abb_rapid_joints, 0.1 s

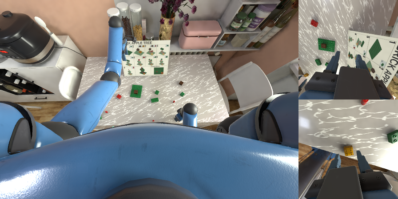R joints 9 -30 131 0 -101 -39, 246 -239 55, 0 0 -100, 51 -86 0, 52. L joints -5 50 64 0 -114 86, 685 160 252, 0 0 -100, 99 -15 0, 52. Torso joints 692. Base. Camera 88 -1 823, 38 -1 -92, -3 -100 0
T_ROB_R: MoveAbsJ [8.6,-30.5,131.3,0.2,-100.7,-39.2], vmax, fine, tool0;
T_ROB_R: g_MoveTo 51.8;
T_ROB_L: MoveAbsJ [-5.3,50.0,63.8,-0.2,-113.6,86.5], vmax, fine, tool0;
T_ROB_L: g_MoveTo 51.6;
Set_torso [692.0];
Set_base [0.0,0.0,0.0];

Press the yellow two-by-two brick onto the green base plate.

T_ROB_R: MoveAbsJ [8.8,-30.5,131.6,0.2,-100.9,-39.4], vmax, fine, tool0;
T_ROB_L: MoveAbsJ [-5.4,50.0,64.2,-0.2,-113.9,86.6], vmax, fine, tool0;
Set_torso [687.2];
Set_base [0.0,0.1,0.0];
